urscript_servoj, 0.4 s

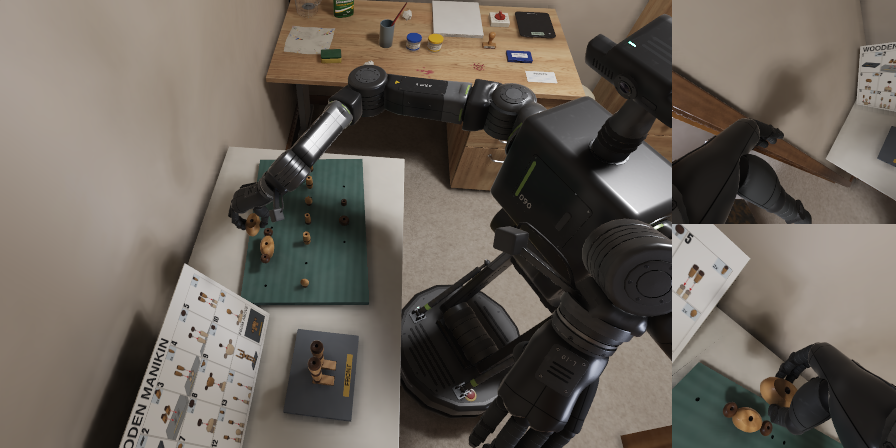R joints 83 48 -86 81 49 -69 67, 620 -339 196, 5 -3 -100, 90 -44 5, 30, tips 15 22 124, 24 67 125, 7 68 125, -10 43 56, -22 42 51. L joints 124 47 -79 99 81 -115 74, 435 263 527, 0 0 -100, -87 -50 0, 96, tips 15 12 123, 21 -106 124, 4 -106 125, -13 -107 122, -28 -104 102. Torso joints 385. Base. Camera 649 271 1050, -22 -51 -83, -91 41 -1
servoj([1.4492, 0.8290, -1.5021, 1.4115, 0.8581, -1.2079, 1.1628]) # right
rq_move(175) # right
set_thumb([0.015, 0.022, 0.124]) # right
set_index([0.024, 0.067, 0.125]) # right
set_middle([0.007, 0.068, 0.125]) # right
set_ring([-0.010, 0.043, 0.056]) # right
set_little([-0.022, 0.042, 0.051]) # right
servoj([2.1708, 0.8151, -1.3770, 1.7317, 1.4161, -2.0147, 1.2897]) # left
rq_move(0) # left
set_thumb([0.015, 0.012, 0.123]) # left
set_index([0.021, -0.106, 0.124]) # left
set_middle([0.004, -0.106, 0.125]) # left
set_ring([-0.013, -0.107, 0.122]) # left
set_little([-0.028, -0.104, 0.102]) # left
set_torso([0.385])
set_base([0.000, 0.000, 0.0000])

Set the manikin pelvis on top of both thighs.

servoj([1.5323, 0.6072, -1.5129, 1.3508, 0.8633, -1.3844, 1.2985]) # right
rq_move(214) # right
set_thumb([0.016, 0.039, 0.120]) # right
set_index([0.023, 0.059, 0.123]) # right
set_middle([0.006, 0.059, 0.122]) # right
set_little([-0.021, 0.042, 0.051]) # right
servoj([2.1719, 0.8152, -1.3762, 1.7316, 1.4170, -2.0155, 1.2896]) # left
set_base([0.000, 0.000, 0.0002])
